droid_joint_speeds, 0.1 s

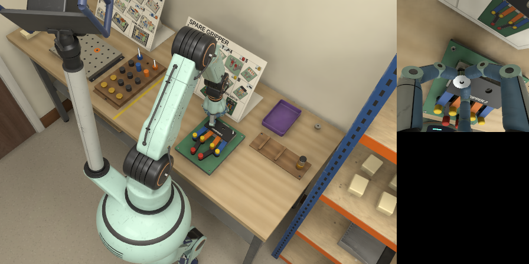R joints -10 33 117 -3 24 107, 412 76 40, -1 0 -100, -7 -100 0, 19, tips 0 -18 131, 15 3 130, -14 13 132. Torso joints 287. Base. Camera -339 -455 1322, 43 35 -83, 64 -77 0

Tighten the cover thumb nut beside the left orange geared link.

[0.00, -0.05, 0.01, 0.01, 0.04, -0.01, 0.84, 0.000, -0.024, 0.001, 0.013, 0.017, 0.001, -0.020, 0.013, -0.009, 0.000, 0.000, 0.000, 0.00]
